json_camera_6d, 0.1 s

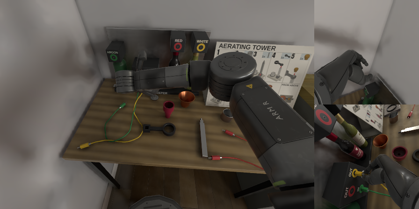R -34 -118 643, -17 -34 93, 90 33 28, 0, tips 15 38 125, 16 54 126, 7 44 66, -10 41 58, -21 40 53. L -149 -332 334, -4 -31 95, 92 35 15, 17, tips 15 -24 124, 15 -70 125, 7 -44 74, -10 -40 66, -22 -40 59. Base. Head -7 44. Camera 1351, 1 -68 -74
{"right": {"position": [-0.034, -0.118, 0.643], "rotation": [0.400, -0.882, -0.251, 0.901, 0.329, 0.282], "gripper": 0.000, "thumb": [0.015, 0.038, 0.125], "index": [0.016, 0.054, 0.126], "middle": [0.007, 0.044, 0.066], "ring": [-0.010, 0.041, 0.058], "little": [-0.021, 0.040, 0.053]}, "left": {"position": [-0.149, -0.332, 0.334], "rotation": [0.378, -0.886, -0.269, 0.925, 0.350, 0.148], "gripper": 0.017, "thumb": [0.015, -0.024, 0.124], "index": [0.015, -0.070, 0.125], "middle": [0.007, -0.044, 0.074], "ring": [-0.010, -0.040, 0.066], "little": [-0.022, -0.040, 0.059]}, "base": [0.000, 0.000, 0.000], "head": [-0.117, 0.761]}

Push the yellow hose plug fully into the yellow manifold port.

{"right": {"position": [-0.031, -0.127, 0.649], "rotation": [0.402, -0.880, -0.255, 0.901, 0.330, 0.282], "gripper": 0.000, "thumb": [0.017, 0.060, 0.116], "index": [0.021, 0.031, 0.116], "middle": [0.007, 0.044, 0.064], "ring": [-0.010, 0.041, 0.057], "little": [-0.021, 0.040, 0.052]}, "left": {"position": [-0.149, -0.332, 0.334], "rotation": [0.379, -0.886, -0.268, 0.925, 0.351, 0.148], "gripper": 0.017, "thumb": [0.015, -0.024, 0.124], "index": [0.015, -0.070, 0.125], "middle": [0.007, -0.044, 0.073], "ring": [-0.010, -0.041, 0.066], "little": [-0.021, -0.040, 0.059]}, "base": [0.000, 0.000, 0.000], "head": [-0.118, 0.761]}
